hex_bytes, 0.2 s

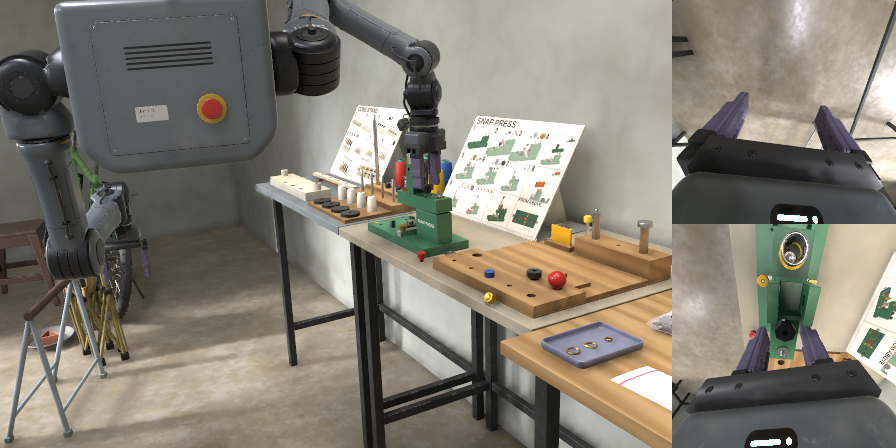R 196 306 1452, 0 100 0, 77 0 64, 44. L -583 508 1514, 0 100 0, -98 0 -19, 94. Base. Camera 1268, -2 26 96, 100 7 0

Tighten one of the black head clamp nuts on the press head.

7F78048558057F753788A800800800800800800000800800800
